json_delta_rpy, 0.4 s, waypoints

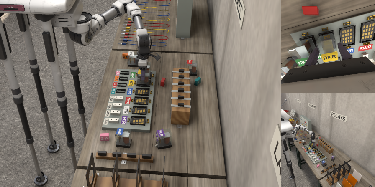R 590 -54 87, 0 -1 -100, 0 -100 1, 62. Base. Camera 749 -1729 1312, -8 77 -63, 100 10 -1

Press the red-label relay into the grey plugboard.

{"arm": {"position": {"x": 35.0, "y": 18.1, "z": 56.0}, "rotation": {"roll": 0.0, "pitch": -0.1, "yaw": -0.2}, "grip": 0.67}, "base": {"forward": -0.1, "left": -0.1, "turn_left": 0.0}}
